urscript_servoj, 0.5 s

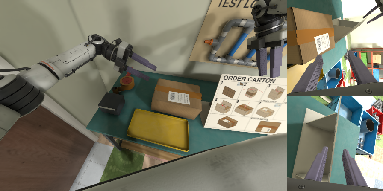R joints -42 135 7 60 -64 104 87, 343 -627 1079, -56 -26 -78, -82 31 49, 36. L joints 83 5 -81 45 -37 78 7, 499 -139 1056, -40 -81 -42, -19 -38 91, 60. Torso joints 373. Base. Head -14 50. Camera 145 -18 1337, 62 -16 -77, -24 -97 0
servoj([-0.7392, 2.3483, 0.1181, 1.0405, -1.1154, 1.8123, 1.5104]) # right
rq_move(184) # right
servoj([1.4487, 0.0835, -1.4050, 0.7890, -0.6488, 1.3657, 0.1190]) # left
rq_move(136) # left
set_torso([0.373])
set_base([0.000, 0.000, 0.0000])
set_head([-0.2445, 0.8743])

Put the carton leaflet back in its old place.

servoj([-0.7612, 2.4530, 0.1414, 0.8321, -1.0811, 1.9542, 1.3745]) # right
set_base([0.000, 0.000, 0.0004])
